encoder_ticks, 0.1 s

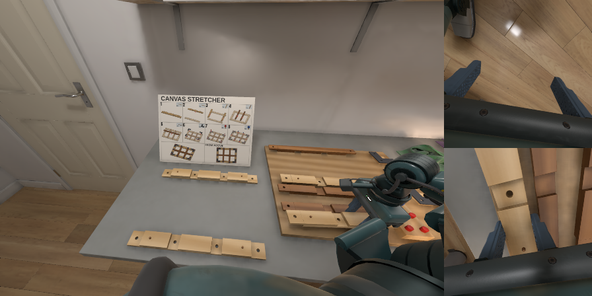R joints 103 127 -114 132 -105 86 -61, 181 -470 895, 0 0 -100, 93 -38 0, 39. L joints -15 31 -54 41 -147 8 -152, 21 369 402, 1 -1 -100, -1 100 -1, 110. Torso joints 402. Base. Head -20 39. Camera 109 -29 1341, 73 -27 -63, -34 -94 0
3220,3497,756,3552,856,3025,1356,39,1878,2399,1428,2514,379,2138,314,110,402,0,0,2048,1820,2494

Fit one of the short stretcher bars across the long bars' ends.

3235,3425,772,3544,890,3047,1310,30,1877,2400,1429,2516,378,2139,314,110,402,0,0,2048,1822,2495
